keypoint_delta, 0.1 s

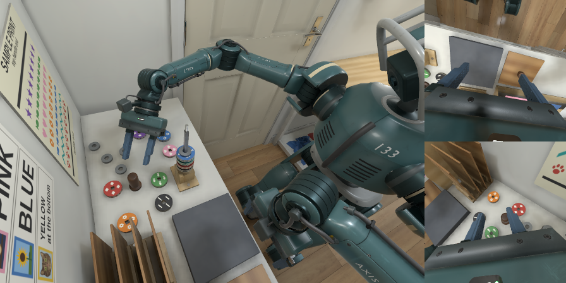R -146 484 313, -16 71 -69, -97 1 24, 48. L 175 470 123, 0 100 0, 43 0 -90, 110. Base. Camera 637, 10 77 62, 99 -13 0

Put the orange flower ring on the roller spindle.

R500500500 L500500500 B500497504
